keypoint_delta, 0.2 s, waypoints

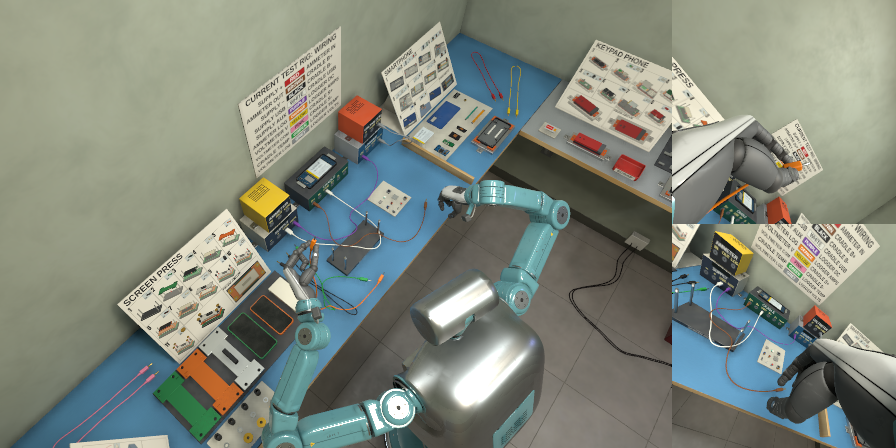R 353 1250 833, -3 100 -3, -60 0 80, 11, tips 15 29 124, 16 65 126, 7 44 75. L -70 1027 575, 45 -28 85, 88 0 -47, 0, tips 15 -36 124, 16 -58 126, 7 -45 62. Base. Camera 1474, -1 85 53, 100 1 0

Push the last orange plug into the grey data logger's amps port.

R500500500502500497497500504t500500500i500500500m500500500 L507474495491489501491488499t501491498i501508497m500500500
